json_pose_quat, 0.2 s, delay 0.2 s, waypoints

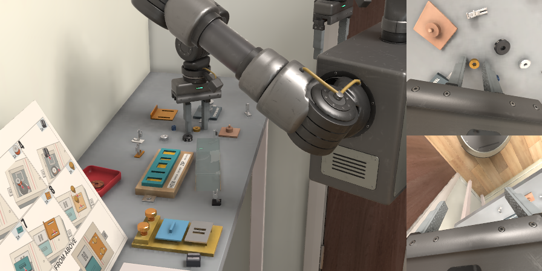R 273 -160 1051, 0 0 -100, 0 100 0, 110. L 496 78 874, 0 0 -100, 54 84 0, 31. Base. Camera -437 1256 1562, 55 -71 -43, -79 -61 -1
{"right": {"position": [0.273, -0.160, 1.051], "rotation": [0.000, -0.001, 1.000, 0.001], "gripper": 0.110}, "left": {"position": [0.496, 0.078, 0.874], "rotation": [0.001, 0.282, 0.959, 0.001], "gripper": 0.031}, "base": [0.000, 0.000, 0.000]}

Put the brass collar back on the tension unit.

{"left": {"rotation": [0.002, 0.282, 0.959, 0.000], "gripper": 0.000}}
